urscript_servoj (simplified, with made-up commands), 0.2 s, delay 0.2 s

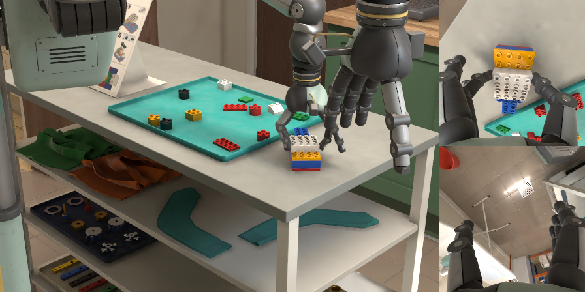R joints 3 130 -12 106 -70 36 18, 383 -551 345, 0 0 -100, 0 100 0, 126, tips 0 -75 145, 23 74 147, 0 74 147, -23 74 147. L joints 87 15 -109 77 -70 0 136, 574 76 50, 3 1 -100, -96 30 -2, 58, tips 0 40 145, 23 -79 145, 0 -36 146, -23 -78 145. Torso joints 819. Base. Camera -42 -1297 702, 26 88 -40, 96 -29 -1
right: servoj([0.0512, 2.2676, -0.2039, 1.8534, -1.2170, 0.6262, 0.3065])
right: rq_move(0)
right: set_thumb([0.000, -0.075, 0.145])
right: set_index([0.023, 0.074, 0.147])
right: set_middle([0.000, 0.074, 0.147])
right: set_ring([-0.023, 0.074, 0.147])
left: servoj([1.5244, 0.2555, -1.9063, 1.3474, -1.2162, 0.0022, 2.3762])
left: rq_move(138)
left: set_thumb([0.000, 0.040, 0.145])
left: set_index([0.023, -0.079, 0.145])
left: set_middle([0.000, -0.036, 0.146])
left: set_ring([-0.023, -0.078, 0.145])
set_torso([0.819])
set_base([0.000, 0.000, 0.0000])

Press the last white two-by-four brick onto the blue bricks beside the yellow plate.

right: servoj([0.0490, 2.2678, -0.2027, 1.8521, -1.2168, 0.6267, 0.3064])
left: servoj([1.5209, 0.2548, -1.9071, 1.3464, -1.2136, -0.0003, 2.3763])
left: rq_move(133)
left: set_thumb([0.000, 0.041, 0.145])
left: set_index([0.023, -0.078, 0.145])
left: set_middle([0.000, -0.037, 0.146])
left: set_ring([-0.023, -0.079, 0.145])
set_base([0.000, 0.000, -0.0002])
